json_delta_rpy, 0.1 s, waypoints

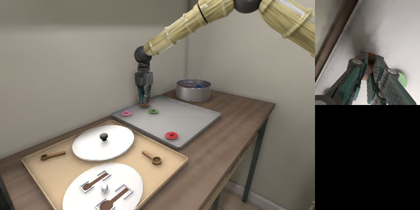R 936 -252 54, 0 1 -100, -100 10 0, 11. Base. Camera 547 555 408, 34 -85 -40, -93 -36 -1

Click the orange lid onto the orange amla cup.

{"arm": {"position": {"x": -40.1, "y": -90.5, "z": 30.0}, "rotation": {"roll": 0.3, "pitch": 0.2, "yaw": -0.1}, "grip": 0.00}}
